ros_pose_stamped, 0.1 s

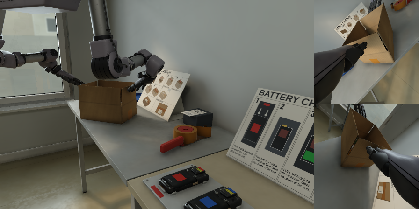R 391 -203 146, 2 4 -100, 49 87 5, 29, tips 56 104 74, 30 143 97, 5 154 102, -20 144 97, -44 122 85. L 355 259 147, 3 -4 -100, -64 76 -5, 29, tips 55 -104 74, 30 -143 97, 5 -154 102, -20 -142 101, -44 -122 85. Base. Camera -638 -766 434, 88 40 -26, 41 -91 1
right_pose: {position: {x: 0.3906, y: -0.2030, z: 0.1460}, orientation: {x: 0.254, y: 0.967, z: 0.024, w: 0.004}}
right_gripper: {position: 0.0295}
right_thumb: {thumb_x: 0.0556, thumb_y: 0.1037, thumb_z: 0.0741}
right_index: {index_x: 0.0303, index_y: 0.1427, index_z: 0.0966}
right_middle: {middle_x: 0.0050, middle_y: 0.1536, middle_z: 0.1016}
right_ring: {ring_x: -0.0201, ring_y: 0.1442, ring_z: 0.0972}
right_little: {little_x: -0.0442, little_y: 0.1218, little_z: 0.0851}
left_pose: {position: {x: 0.3547, y: 0.2589, z: 0.1471}, orientation: {x: -0.342, y: 0.939, z: -0.026, w: 0.008}}
left_gripper: {position: 0.0294}
left_thumb: {thumb_x: 0.0554, thumb_y: -0.1038, thumb_z: 0.0742}
left_index: {index_x: 0.0303, index_y: -0.1429, index_z: 0.0971}
left_middle: {middle_x: 0.0050, middle_y: -0.1535, middle_z: 0.1022}
left_ring: {ring_x: -0.0198, ring_y: -0.1417, ring_z: 0.1014}
left_little: {little_x: -0.0443, little_y: -0.1220, little_z: 0.0852}
base: {forward: 0.0000, left: 0.0000, turn_left: 0.000}

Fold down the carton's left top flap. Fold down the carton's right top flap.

right_pose: {position: {x: 0.3911, y: -0.1675, z: 0.1340}, orientation: {x: 0.220, y: 0.975, z: 0.027, w: 0.007}}
right_thumb: {thumb_x: 0.0562, thumb_y: 0.1042, thumb_z: 0.0742}
right_index: {index_x: 0.0302, index_y: 0.1417, index_z: 0.0976}
right_little: {little_x: -0.0444, little_y: 0.1217, little_z: 0.0850}
left_pose: {position: {x: 0.3673, y: 0.2289, z: 0.1391}, orientation: {x: -0.300, y: 0.953, z: -0.043, w: 0.013}}
left_gripper: {position: 0.0295}
left_thumb: {thumb_x: 0.0552, thumb_y: -0.1041, thumb_z: 0.0750}
left_index: {index_x: 0.0302, index_y: -0.1425, index_z: 0.0975}
left_ring: {ring_x: -0.0198, ring_y: -0.1448, ring_z: 0.0973}
left_little: {little_x: -0.0446, little_y: -0.1216, little_z: 0.0858}
